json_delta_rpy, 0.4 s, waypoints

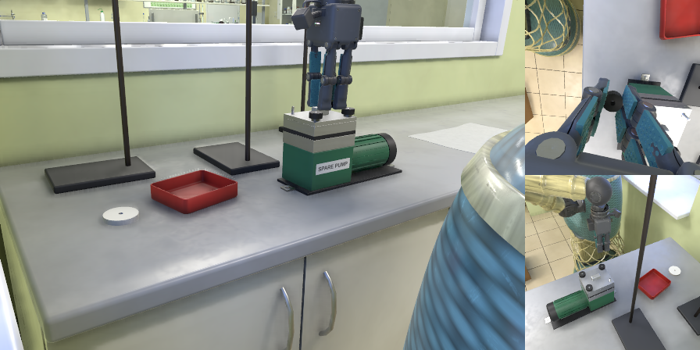R 596 -224 200, 1 0 -100, 98 -19 1, 21. Camera 33 302 320, 77 -54 -32, -57 -82 2

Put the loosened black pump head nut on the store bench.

{"arm": {"position": {"x": -25.2, "y": 7.8, "z": -69.0}, "rotation": {"roll": 0.6, "pitch": 0.9, "yaw": -47.9}, "grip": 0.00}}
